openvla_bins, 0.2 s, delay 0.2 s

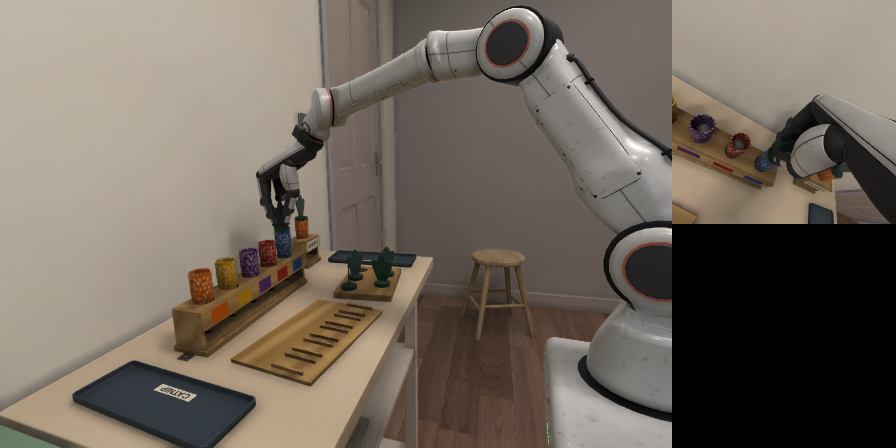R -137 -14 959, 3 98 19, -90 -5 43, 0, tips 21 56 176, 33 74 178, 9 75 177, -14 61 80, -31 59 72. Base. Camera 1103, -4 -98 -19

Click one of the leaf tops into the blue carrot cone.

128 128 128 128 128 128 0 128 128 128 128 128 128 128 128 128 128 128 128 128 128 128 128 128 128
